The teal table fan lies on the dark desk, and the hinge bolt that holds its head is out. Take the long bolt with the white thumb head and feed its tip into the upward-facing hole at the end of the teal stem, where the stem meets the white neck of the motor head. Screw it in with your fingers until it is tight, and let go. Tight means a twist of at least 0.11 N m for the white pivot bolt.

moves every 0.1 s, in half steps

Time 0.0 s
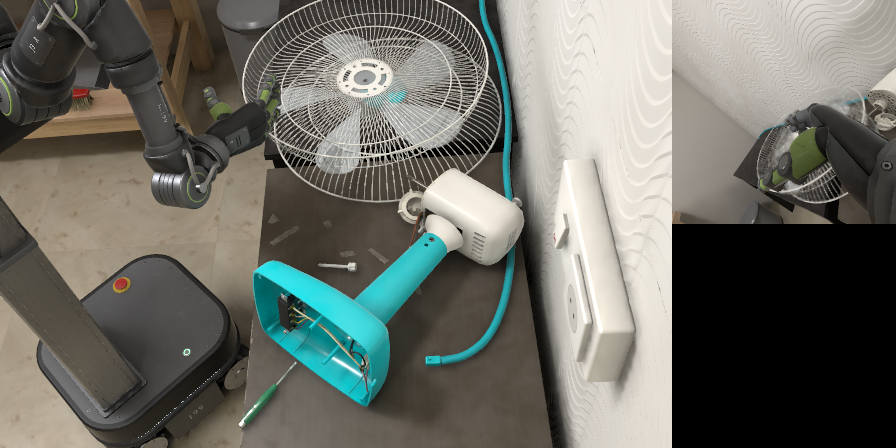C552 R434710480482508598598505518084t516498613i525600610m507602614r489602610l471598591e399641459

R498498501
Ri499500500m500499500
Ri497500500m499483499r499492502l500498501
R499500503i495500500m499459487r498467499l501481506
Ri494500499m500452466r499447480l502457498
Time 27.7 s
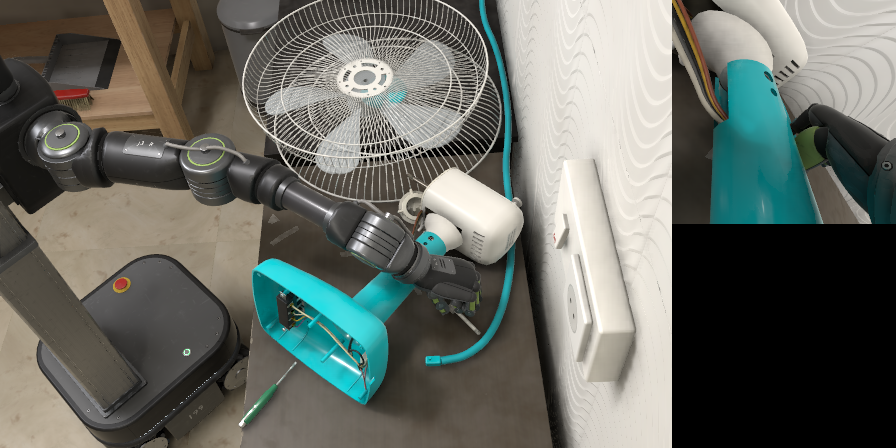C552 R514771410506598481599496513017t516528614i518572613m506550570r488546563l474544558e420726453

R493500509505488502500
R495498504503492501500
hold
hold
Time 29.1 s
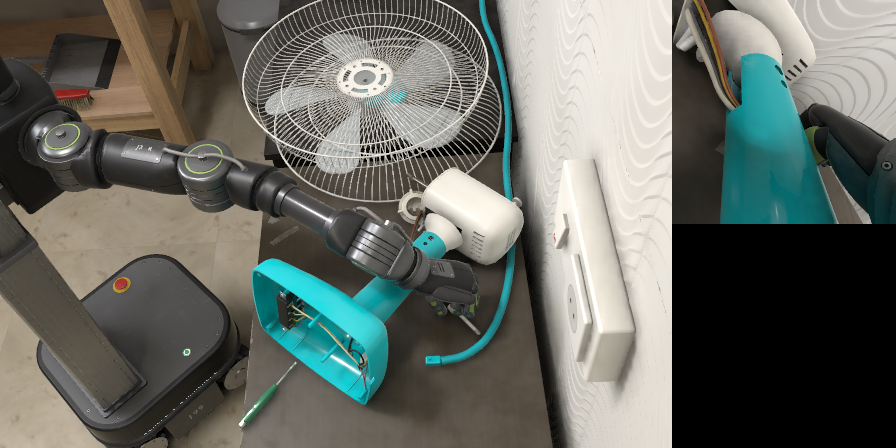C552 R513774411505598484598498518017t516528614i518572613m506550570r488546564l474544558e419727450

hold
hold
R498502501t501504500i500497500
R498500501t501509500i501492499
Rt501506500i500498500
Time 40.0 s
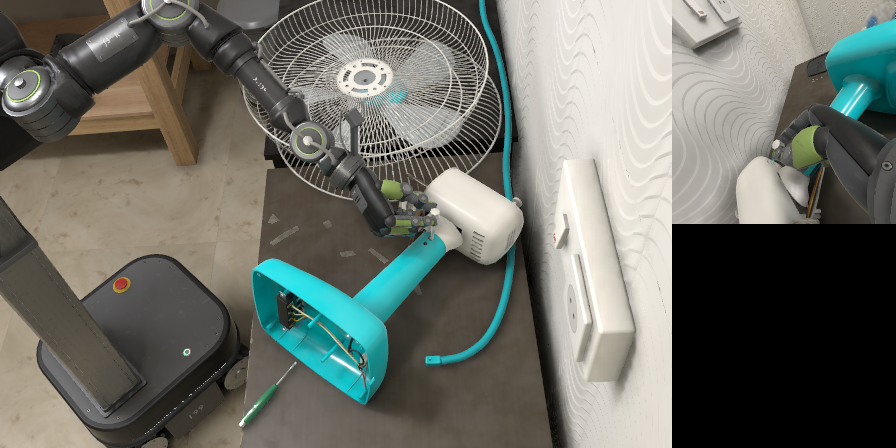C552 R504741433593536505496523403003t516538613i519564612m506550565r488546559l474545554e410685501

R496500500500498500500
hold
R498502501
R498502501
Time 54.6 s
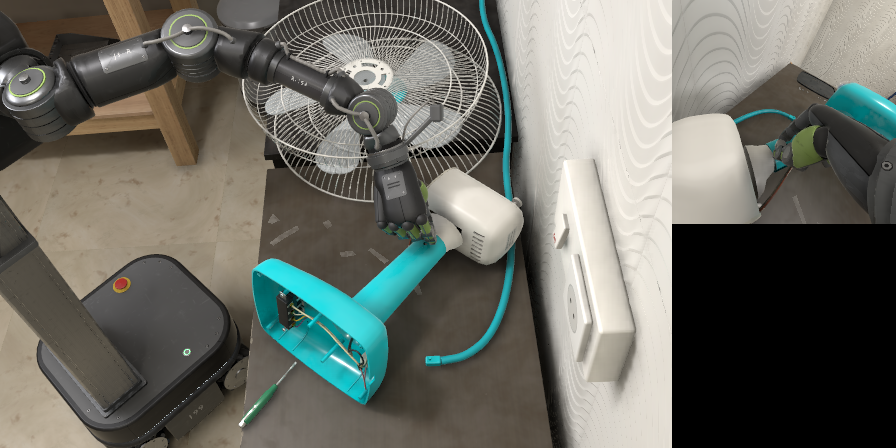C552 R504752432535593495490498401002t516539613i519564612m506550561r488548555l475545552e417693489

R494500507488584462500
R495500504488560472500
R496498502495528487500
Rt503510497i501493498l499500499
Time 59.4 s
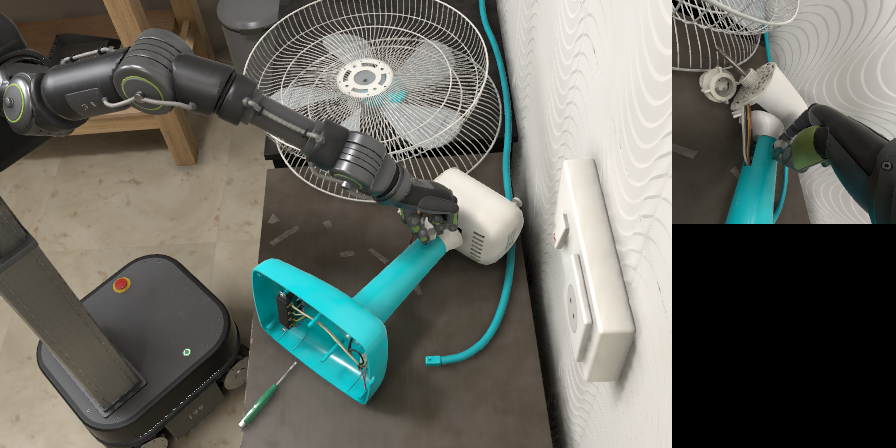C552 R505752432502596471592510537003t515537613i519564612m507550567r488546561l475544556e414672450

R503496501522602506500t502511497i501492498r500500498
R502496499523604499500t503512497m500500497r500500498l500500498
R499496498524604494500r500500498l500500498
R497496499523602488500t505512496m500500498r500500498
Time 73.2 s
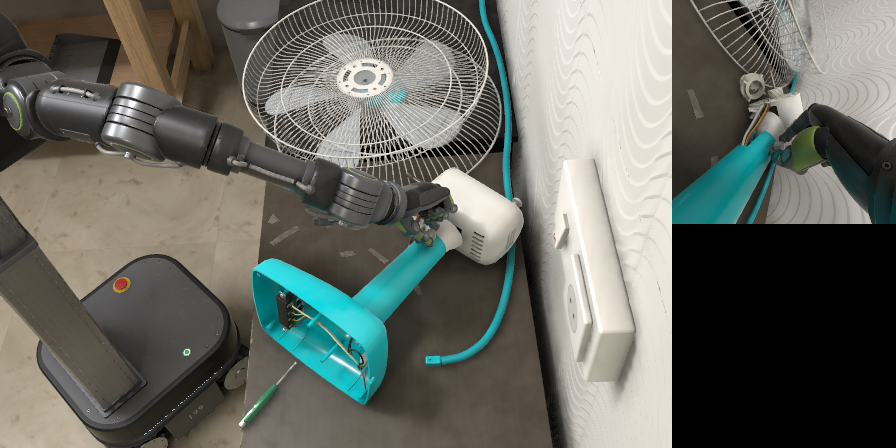C552 R505752433538590477546504589008t516533613i519564612m507550570r488546563l474544558e410679434

R501498502503546512500t501507498i501494499m500500499r500500499l500500499
R503496503506580519500t501512497i501490498m500500497r500500498l501500498
R505498502511598521500t502511497
R504498500514602518500t502511497i501490498m500500497r500500498l501500498e533488610
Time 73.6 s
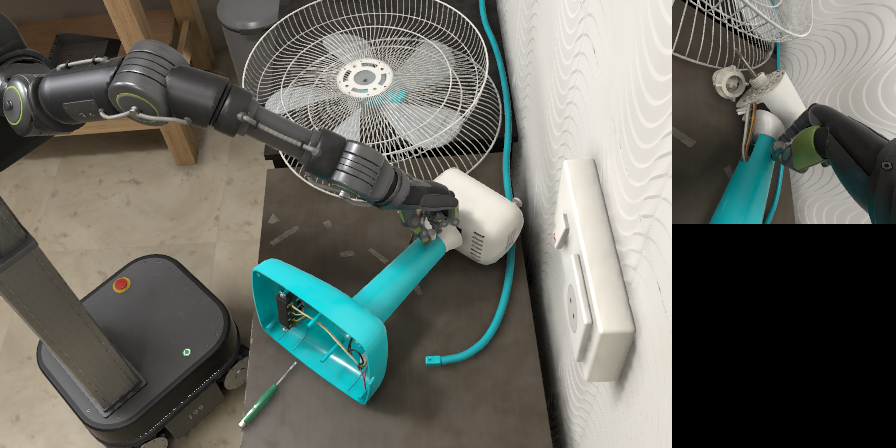C552 R506752432510594469585508553004t515536613i519562612m507550568r488546561l475544556e413672446

R504498498519604514500m500500497r500500498l501500498
R503498497522604506500r500500498
R500498496524602501500i501492498m500500497r500500498l500500498
R496498495526602494500t504511497i501494499r500500498l500500498
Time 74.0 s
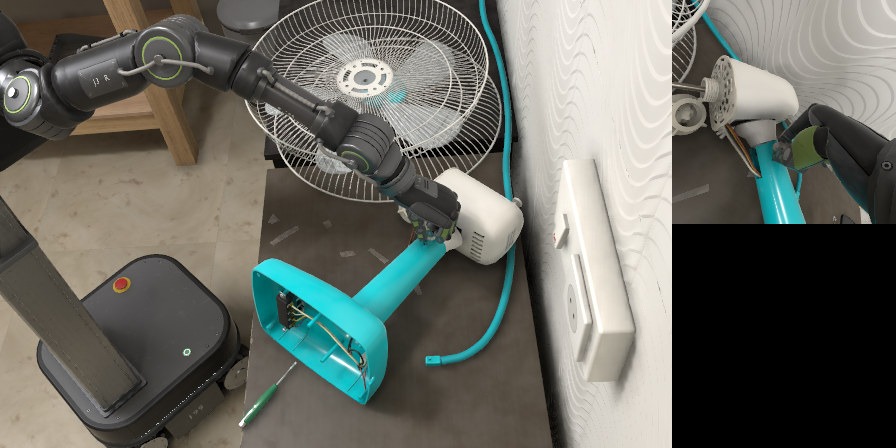C552 R506752432489598482599510494004t514535613i519561612m507550565r488546559l475544554e418675465

R496498495523600488500t504509497i501495499m500500498r500500498
R494498496523600482500m500500498r500500498l500500498
R492498497520600476500t503510497r500500498
R491498499518600471500t503511496i501492498m500501498
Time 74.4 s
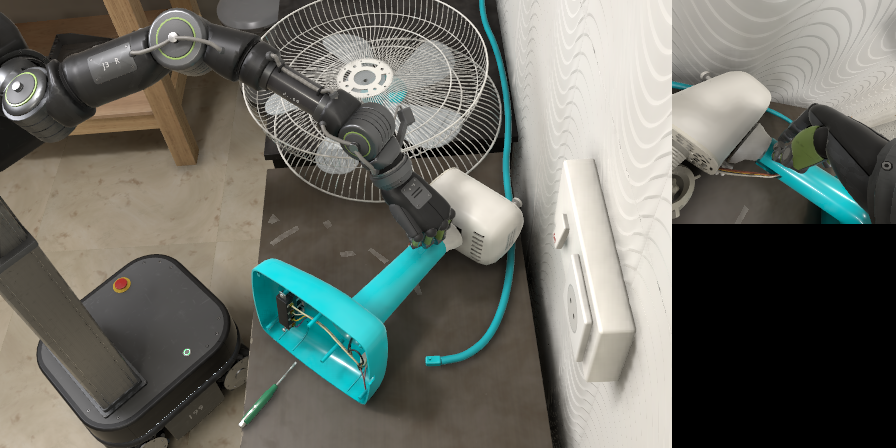C552 R505752431496600505573506432004t515536613i520561612m507550562r488546557l475544552e419682477

R492498501512600467500r500501498l500501499
R492498501509598464500t503511496
R491500504503596460500e494572544
R492500506496594458500
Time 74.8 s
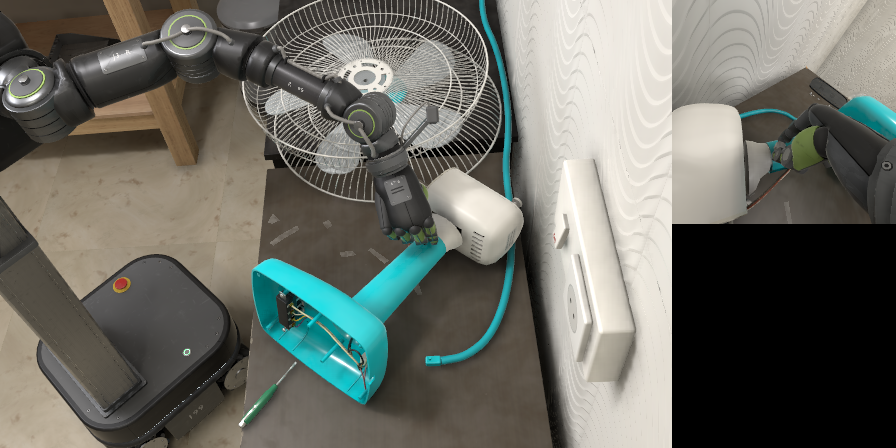C552 R504752431525597504514501401004t515536613i520561612m507551561r488547555l475545551e418693488

R492500508490590461500
R495500509486586462500
R496500506488560472500
R496500502494528485500
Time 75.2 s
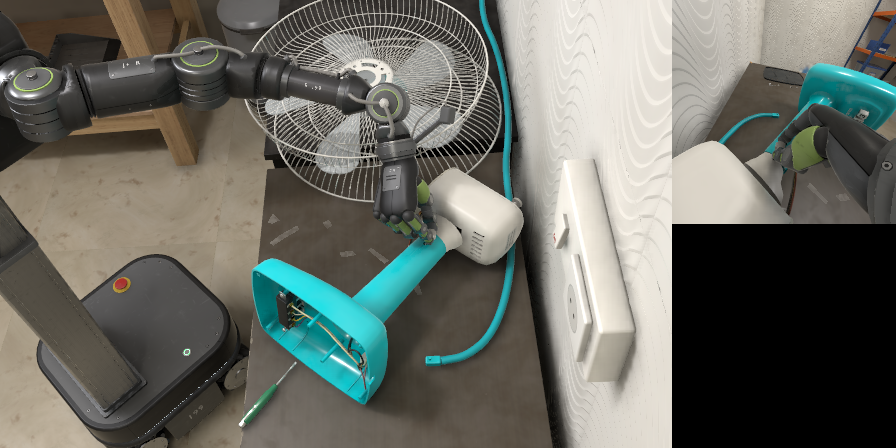C552 R504752432544587476457496410004t515536613i520562612m507551561r488547555l475545551e418704485

R498498501500508496500
Rt503508498i500494499r500501499l500501500
Rt503504499i500497499m500500501r500501500
Rm500499502r500500501l500500501
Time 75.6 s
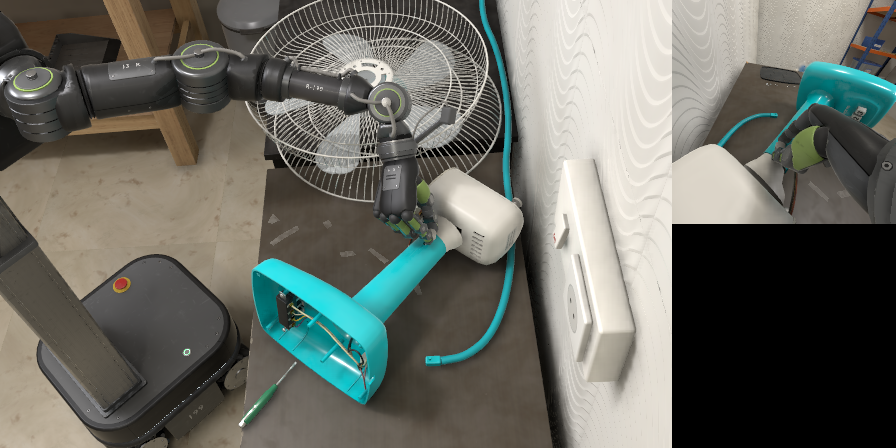C552 R504752432544586475456497410005t516535613i519561612m507551561r488548555l474546551e418705483

Rt502503499i500499500m500500501
R498498501500504500500t500502500i500501500m500500499r500499500l500499500
R500498500501500502500t499500500i500501500r500500499l500500499
R501496497505476511500t500499500i500501500
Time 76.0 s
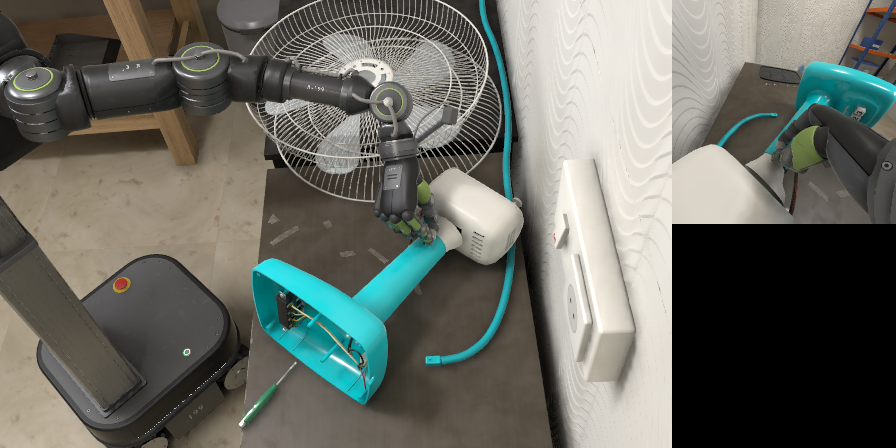C552 R504752432543587476457497410006t515534613i519562612m507551561r488547556l474545551e419704482

R500494496508450520500t500498499i499503500
R498492496511432526500t500498500i499504501
R500492496509420533500t500494500i498511501m500500502r500500501l500500501
R504494494505408539500i498511501m500499506r500498503l500499503e505436485
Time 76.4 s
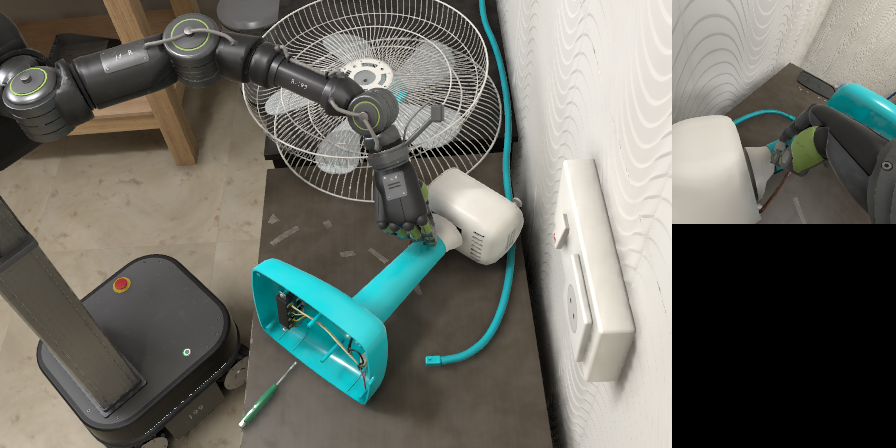C552 R505751432529596501505500400013t515530613i518568613m507550562r488547556l474545551e417696489

R505494496500402541500t501497500i499507500m500499507r500499505l500499505
R505494496495398539500t501501500i500501500r500499503
R504494500489398535500m500501503r500500502
R503496503483396531500t500501500i500499500m500500502r500500504l500500503e506460441
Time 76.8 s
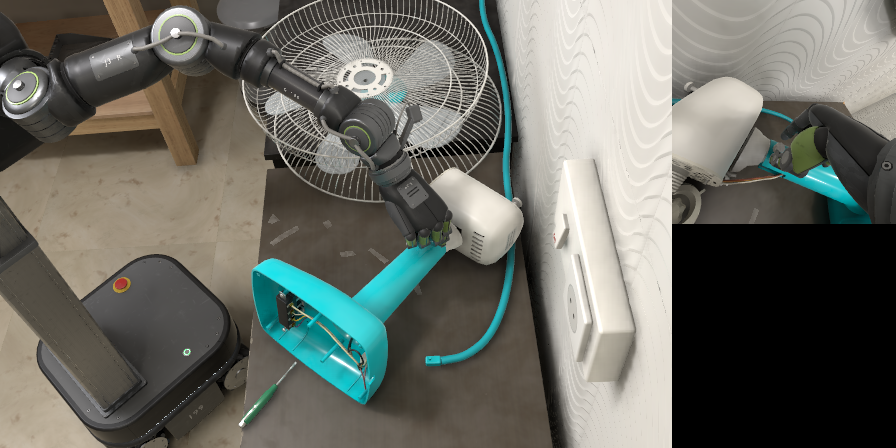C552 R505751431499600506569505427015t516530613i518572613m507550568r488546560l474544555e419683480

R502498506478394526500i500499500m500500502
R502498506476396521500
R500498506475394513500m500500501
R498496505474394506500
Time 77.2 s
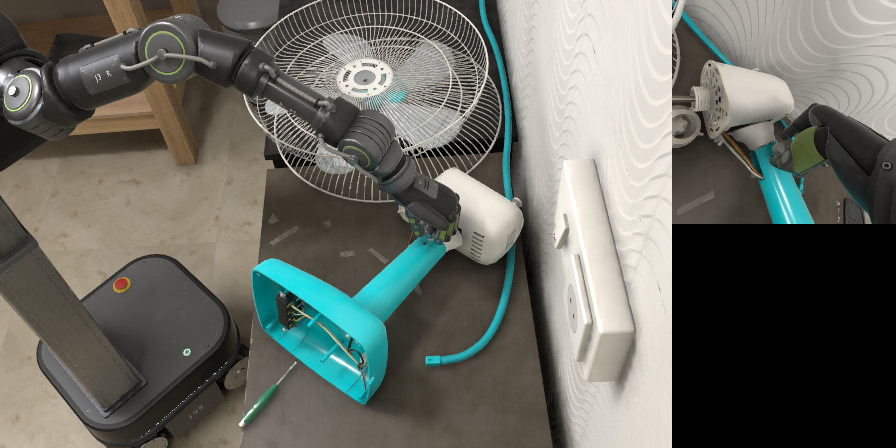C552 R506751432488598487598509482014t516530613i518571613m507550570r488546563l474544558e418676468

R494498507474394500500
R492500506475394493500
R491502504479394487500e476496402
R490502502483394481500
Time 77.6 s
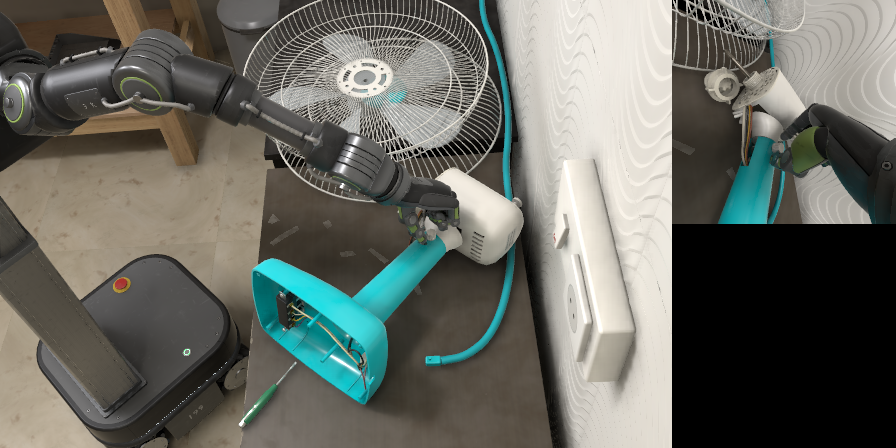C552 R506751433514594468580508560014t516530613i518571613m507550570r488546563l474544558e414672450

R489502500488394477500
R490502498493406477500
R492500497496438484500
R495500498499470492500
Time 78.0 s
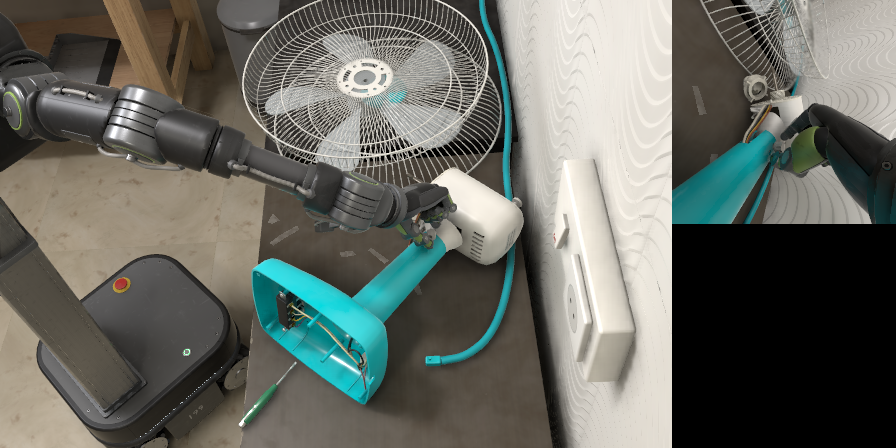C552 R505752433541589480538503593014t516530613i518571613m507550570r488546563l474544558e410680434

hold
hold
hold
hold
R498498501500504500500i499503500
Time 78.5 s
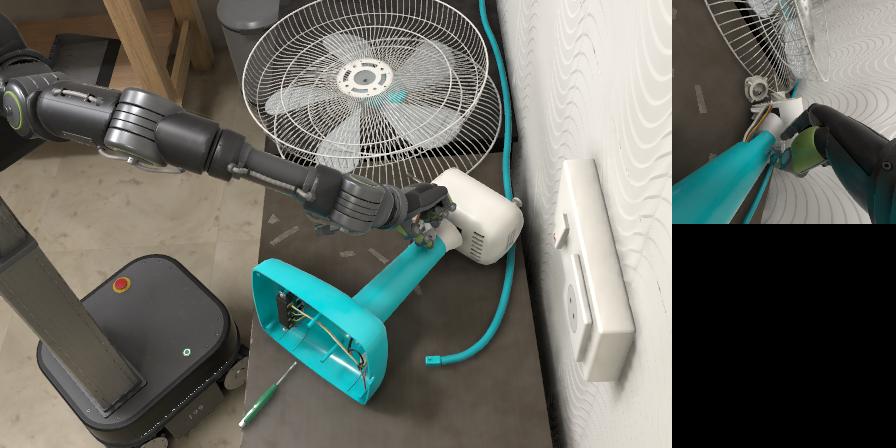C552 R505752433542589481536503593014t516530613i518571613m507550570r488546563l474544558e410681434

R498496501499510503500t500506500i500497500
R499496503499512503500t500510500i501492499
R499498503499512503500t500508500
R499498503502512504500t500502500i500497500
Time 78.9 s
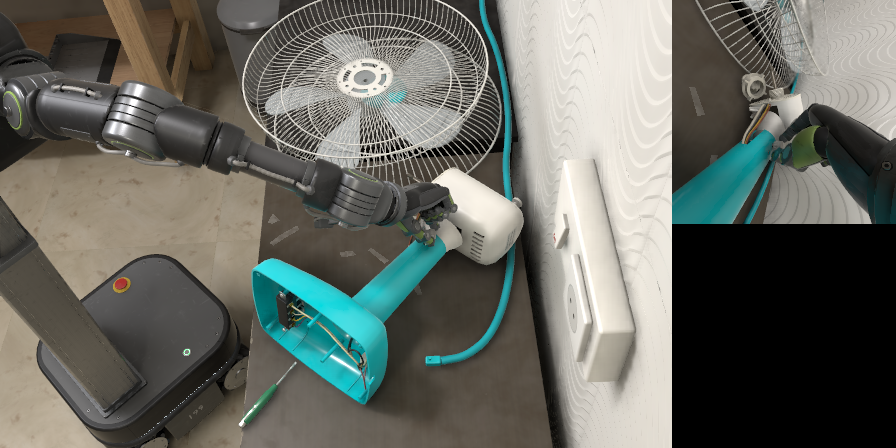C552 R505751432539589477544504590005t516536614i519564612m507550570r488546563l474544558e410679435

R499498503502518506500t500498499
R502498504503548512500i500501500
R503498503506580519500i500498500
R503496503511598521500t501499500
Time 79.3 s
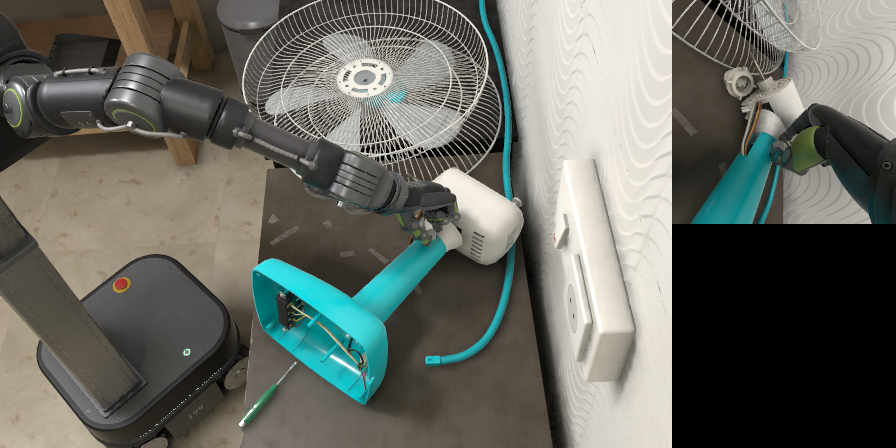C552 R506752432523593470568506573008t515534613i519565613m507550570r488546563l474544558e412674441

R504498500514602518500i500499500
R506498498518602512500t501499501i501497500
R503498497522604506500t500503500i500498500
R500496496524602501500t501508498i501494499m500500499r500500499l500500499
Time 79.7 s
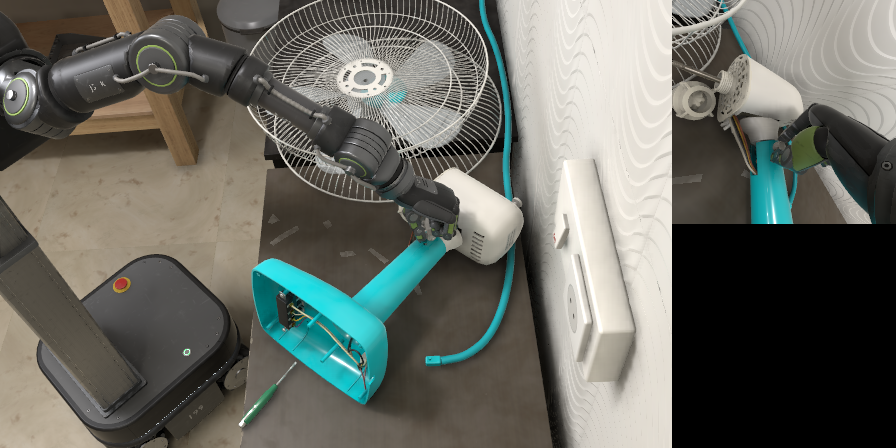C552 R506752432491597479599510503007t516534613i519563612m507550570r488546563l474544558e417674461

R498496494526602494500t501512496i501490498m500500497r500500498l500500498e515540572
R496498495525602487500
R495496498523602482500t502512496i501490497m500500497r500500498l501500498
R493496499520600476500t503512497m500500497r500500498l501500498
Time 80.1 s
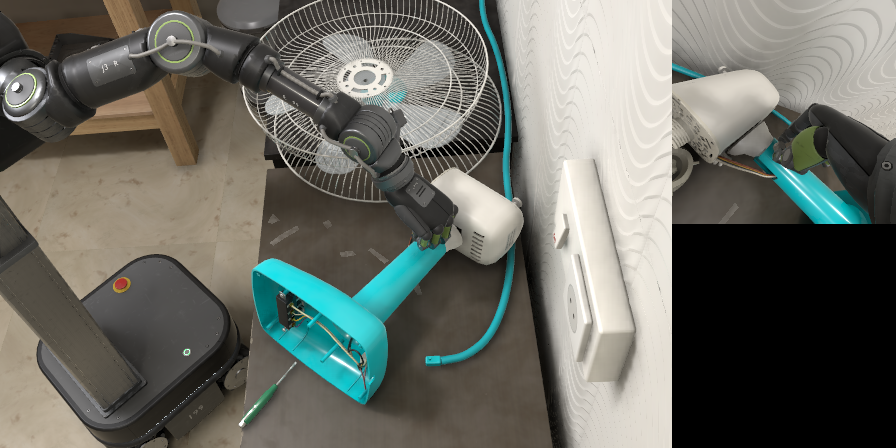C552 R505752431494600503578507438004t514536613i519561612m507550567r488546561l475544555e419681475

R492498497516600472500t504512497r500500498
R491498499512598467500m500500497r500500498l500500498
R490498502509598464500
R491498504503596460500t505512496m500500498r500500498l500500498
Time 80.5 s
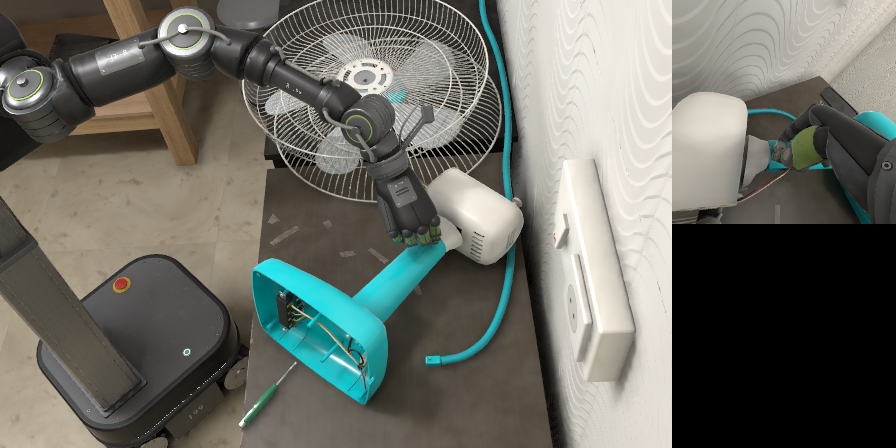C552 R505752431521597506522501402003t515536613i519562612m507550564r488546559l475544553e418690486

R492500506496596458500
R494500507490590461500m500500498r500500498
R496500506486584462500
R495500504488560472500
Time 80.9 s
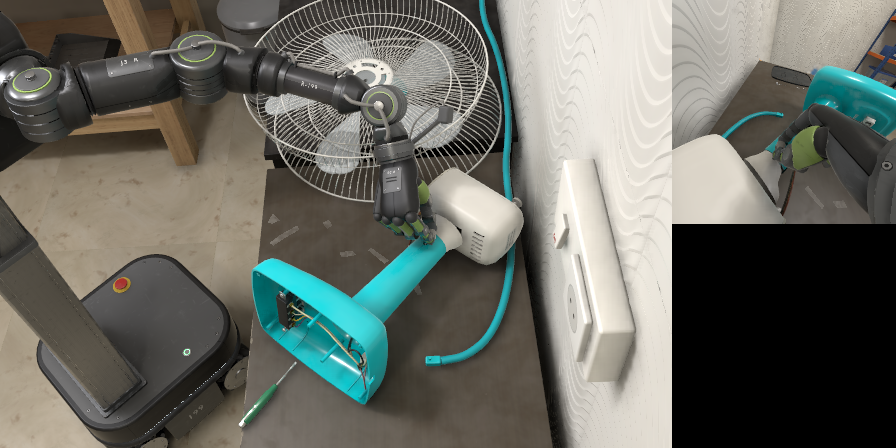C552 R504752432542589483468497405003t515537613i519562612m507550562r488546557l475544552e418703487

hold
Rt504510497m500501499r500501499l500501499
hold
hold
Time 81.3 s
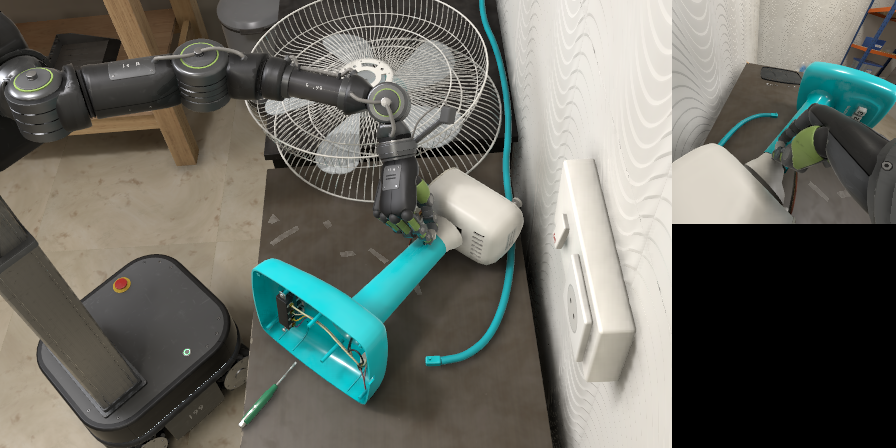C552 R504752432544586475456497410004t516536613i519562612m507551561r488547556l475545551e418704484

hold
Rr500501499
R499496498
R498496496
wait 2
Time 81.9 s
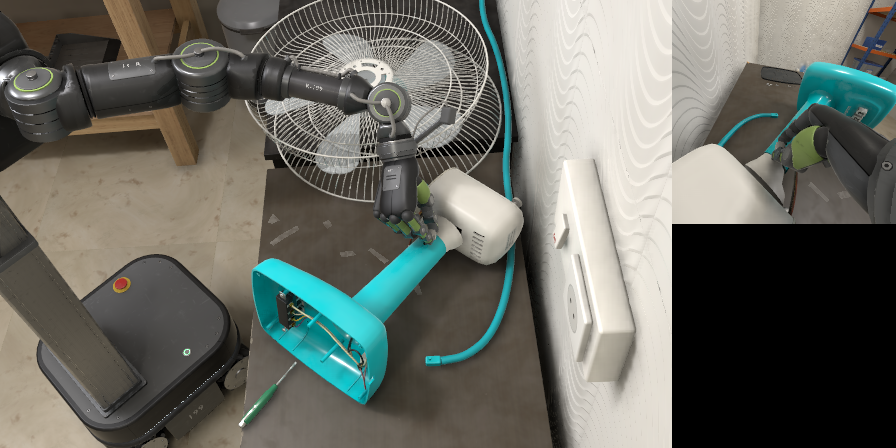C552 R504752432544587476457497410004t516536613i519562612m507551561r488548555l475545551e418704484

R499498498499506498500t503510497i501491498l500501500
R499498498500504500500t501505499i500496499l499500500
R500496496504482509500t500499500i500501500l500499500
R500494494508454520500l500499500e489480541
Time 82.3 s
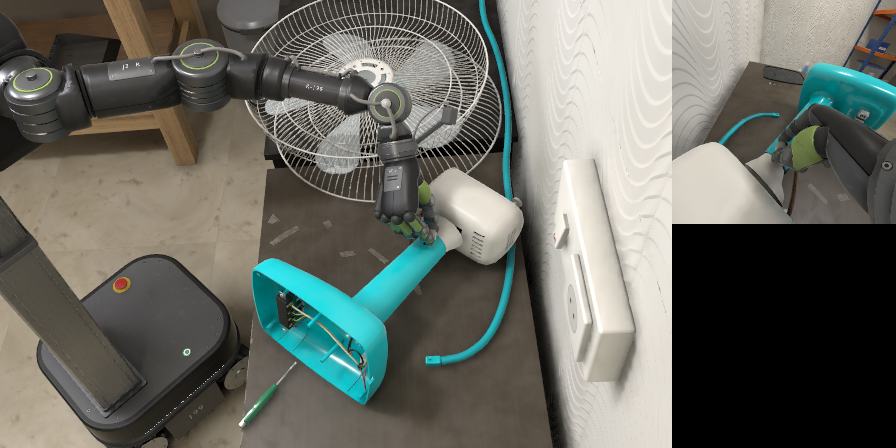C552 R505752432542589480463497407006t515534614i519562612m507551561r488548555l474545551e419704483

R500494494511436526500t501499500i500502500
R501492493511422532500t501499500i500502501
R502492495507410538500t500497500i499504501
R502492495502402540500t500496499i499506501m500499504r500498502l500500501
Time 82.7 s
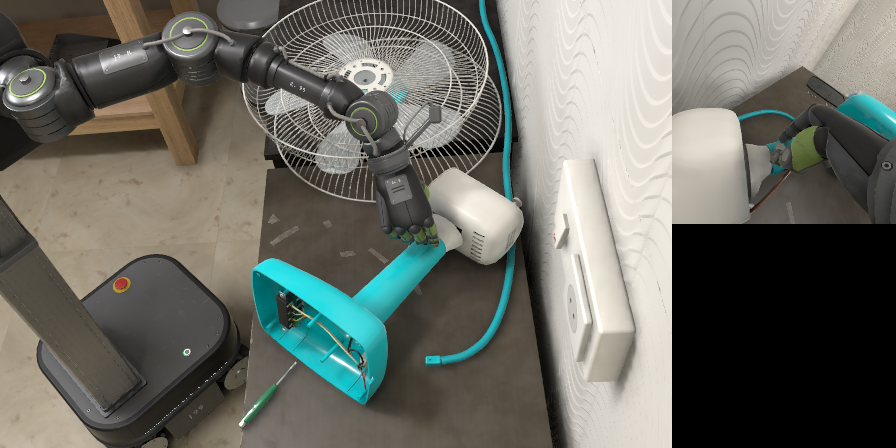C552 R505751431523597505519501402011t516531614i519566613m507551561r488548555l474545551e418694487

R504494498495398539500t500496499m500500505r500499503l500499504
R506494500489396535500t500498499m500500505r500499506e508452447
R505496502485398532500t500499500i500502500m500500505r500500504
R504496505480396526500t500501500m500500504r500500505l500500504
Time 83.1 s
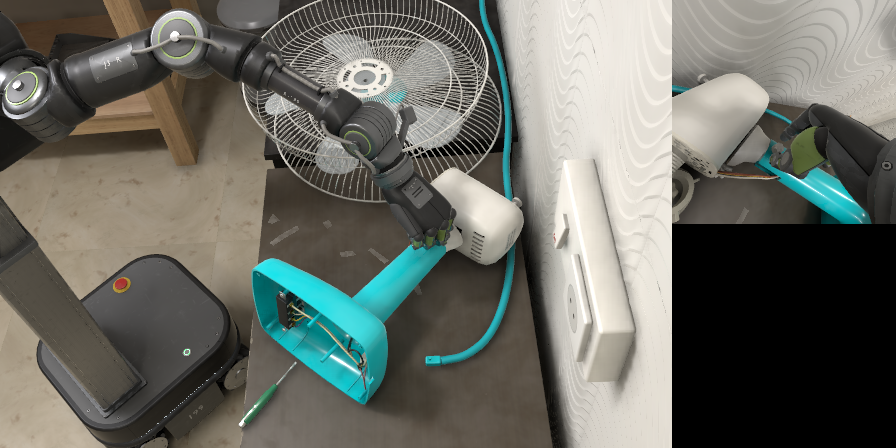C552 R506751431494600503578507438015t516529613i518569613m507550567r488547561l474544555e419683478

R500496506476394521500m500500504
R499498507473394513500
R499498507473394509500
R496498506475394502500
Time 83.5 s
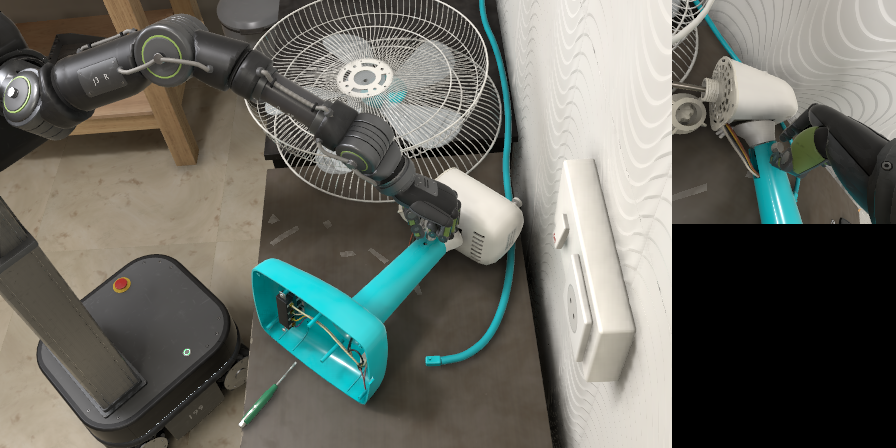C552 R506751432492597479599510505013t516530613i519568613m507550570r488547563l474544558e418675465

R493498505476392495500
R491500504478394488500
R490502502482394482500
R490502502486394478500e476536402
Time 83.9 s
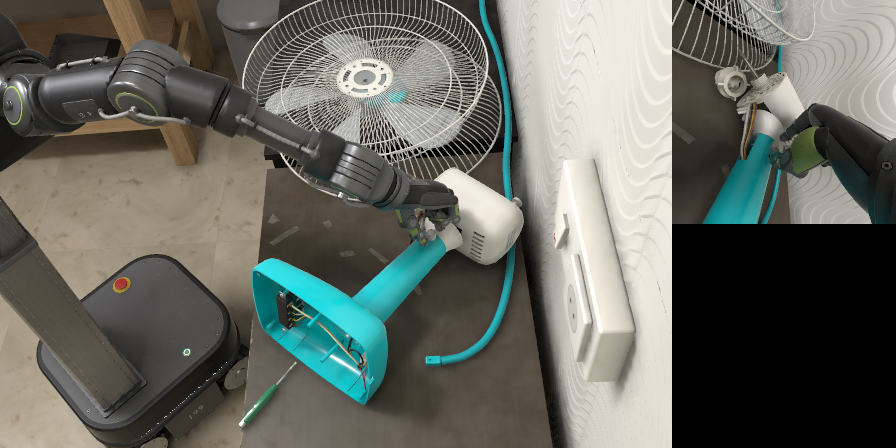C552 R506751432517593469577507564013t516530613i519568613m507550570r488547563l474544558e413672445

R491502499492400475500e483556423
R493500499497430482500
R495500498498466490500
hold
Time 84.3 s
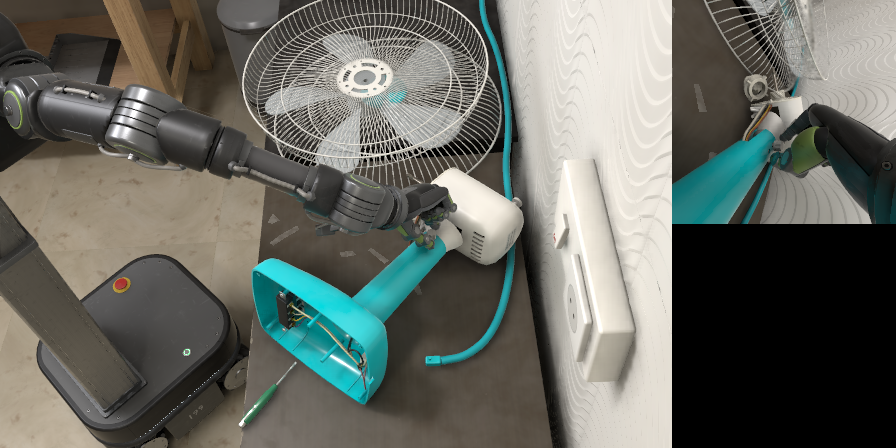C552 R505752432543588481536503593013t516530613i519568613m507550570r488547563l474544558e411681435

hold
R496498500500500500500
hold
hold
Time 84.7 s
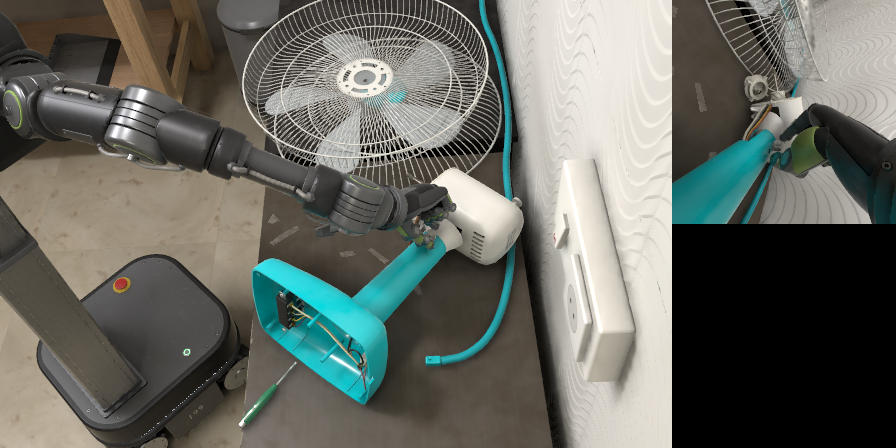C552 R505751432543588481536503593013t516530613i519568613m507550570r488547563l474544558e411681434

R499498503501504502500t500504500i500494499
R497498503500510504500t500510500
R499498503500512504500t500507501i500498500
R499496503499512503500t501503499i501496499
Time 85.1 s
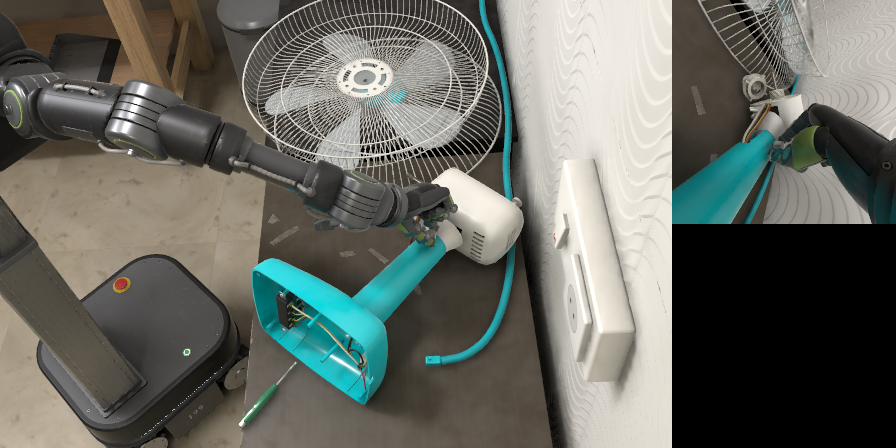C552 R505752432539589478542504591006t516535614i519563612m507550570r488547563l474544558e411680435

R499498503501512502500t501505497i501492498m500500497r500500498l500500498
R499498503502518504500t502507496i502489497l501500498
R501496502503548512500t501508497i501491498r500500498
R503496501506580519500t501509497i501491498m500500497r500500498l501500498
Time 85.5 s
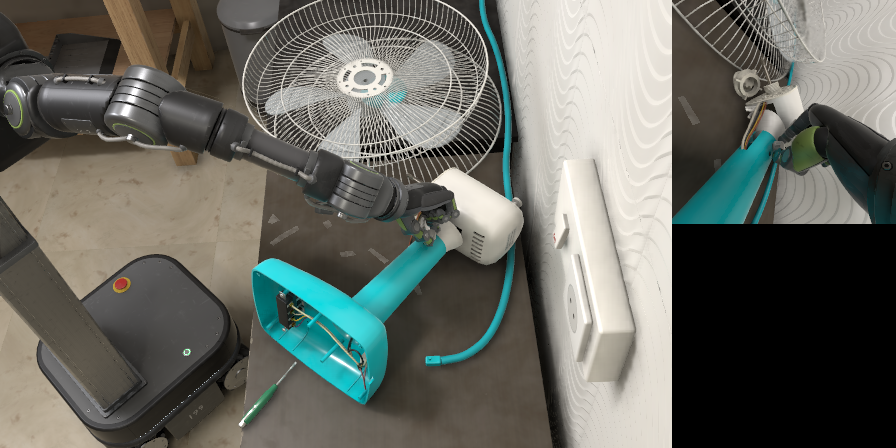C552 R506752432528592472562505578005t516535612i519561612m507550568r488547561l475544556e411676438

R503496501511598521500r500500498
R504496498515602520500t502510497i501490497m500500497r500500498l500500498
R503496497519602514500r500500498l500500498
R500496496522604506500
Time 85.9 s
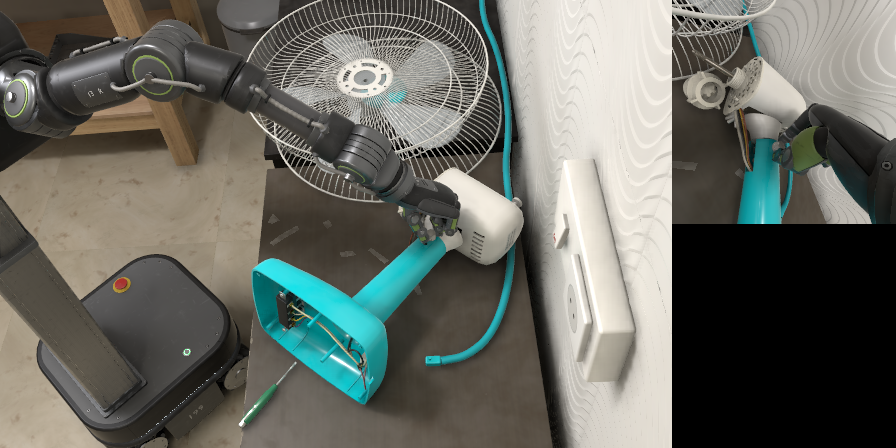C552 R506752432495597474597510520004t515535612i519560612m507550564r488547559l475544554e416673457

R498496496523604499500t503510497m500500498r500500498l500500498
R496496495526602494500
R496496495525600487500
R494498496524602484500m500500498r499500498l500501499
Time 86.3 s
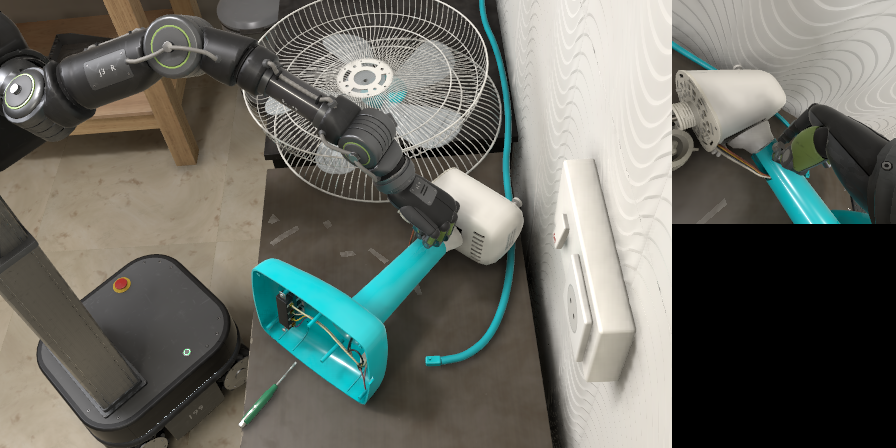C552 R506752431490599498588508453004t515535612i519560612m507550563r488547557l475544552e419679471

R492498497520600476500e502542558
R491498499516600472500
R492498501512598467500
R492498501509596464500
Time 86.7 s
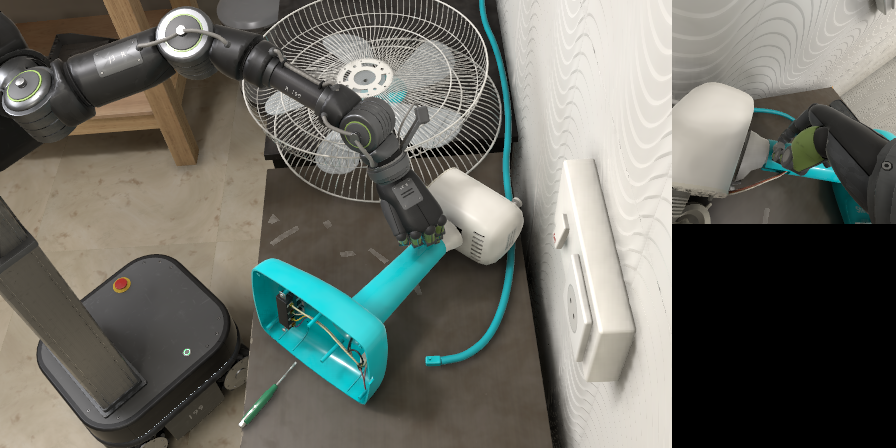C552 R505752431514599508538502408004t515535612i519560612m507550561r488547556l475545551e418687483

R491500504503596460500r500501499l499501500
R492500506496594458500
R494500507490592461500
R497500508486586462500
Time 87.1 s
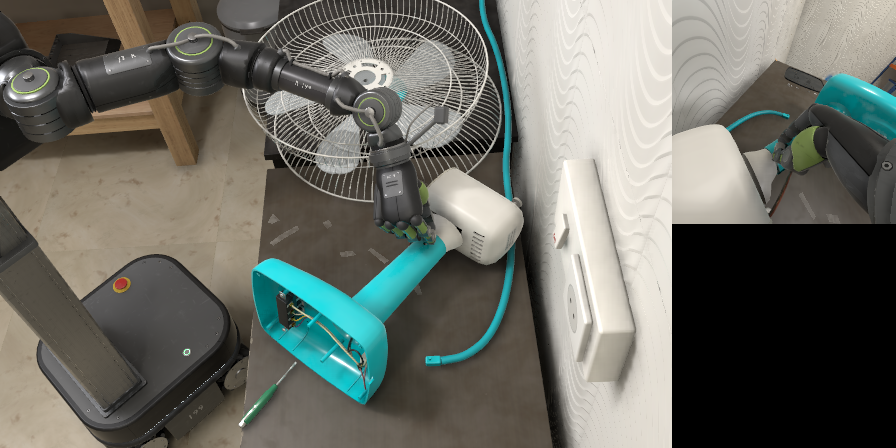C552 R504752432538592491483498402004t515535612i519561612m507550561r488548555l474546551e417700489

R496500506488562472500
hold
hold
hold
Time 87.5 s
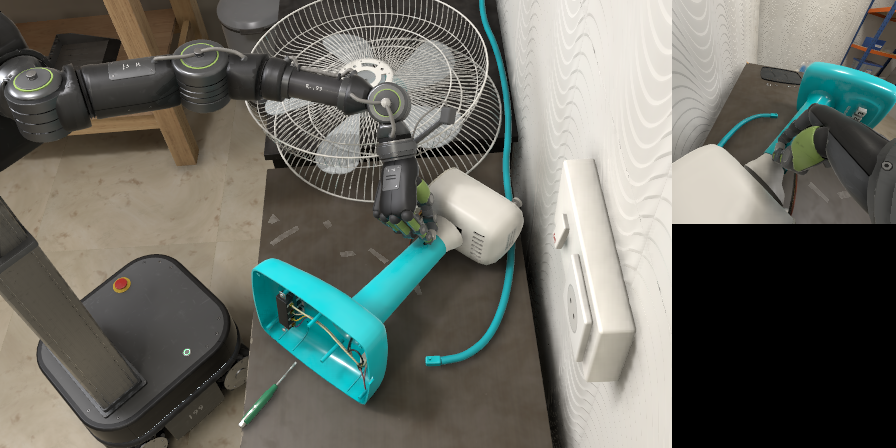C552 R504752432544586476456497410004t515535612i519561612m507550561r488548555l473546551e418705484

R500498500500504500500t503507498i501494498
Rt501502500i500499500
R501496497504482509500t500499500i500501500
R500494496510454518500t500498500i500501500e490484543
